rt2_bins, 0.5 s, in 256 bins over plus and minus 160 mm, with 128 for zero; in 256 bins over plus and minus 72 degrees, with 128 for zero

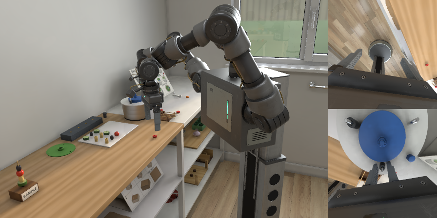R 252 -765 134, 0 0 -100, -6 -100 0, 25. L 453 56 300, 0 0 -100, 0 -100 0, 110. Base. Camera 756 1080 743, -30 -89 -34, -94 34 -4

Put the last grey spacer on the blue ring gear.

0 125 124 179 128 129 112 198 128 128 128 128 128 128 0 128 128 128
